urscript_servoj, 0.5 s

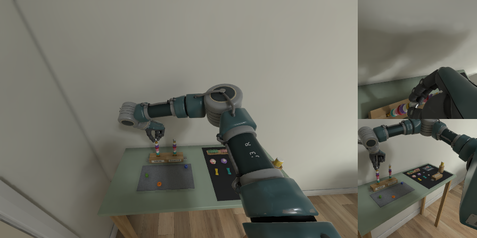R joints 109 20 -113 84 78 -97 123, 618 -102 162, 0 -1 -100, 44 -90 0, 8, tips 15 34 125, 24 56 126, 7 57 126, -10 42 57, -21 41 52. Torso joints 630. Base. Camera 138 -36 573, 79 -32 -53, -38 -93 0
servoj([1.8984, 0.3527, -1.9764, 1.4596, 1.3691, -1.6925, 2.1534])
rq_move(234)
set_thumb([0.015, 0.034, 0.125])
set_index([0.024, 0.056, 0.126])
set_middle([0.007, 0.057, 0.126])
set_ring([-0.010, 0.042, 0.057])
set_little([-0.021, 0.041, 0.052])
set_torso([0.630])
set_base([0.000, 0.000, 0.0000])

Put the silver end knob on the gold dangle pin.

servoj([1.8917, 0.3527, -1.9777, 1.4616, 1.3632, -1.6890, 2.1597])
rq_move(255)
set_thumb([0.015, 0.043, 0.123])
set_index([0.023, 0.053, 0.125])
set_middle([0.006, 0.052, 0.124])
set_little([-0.021, 0.040, 0.053])
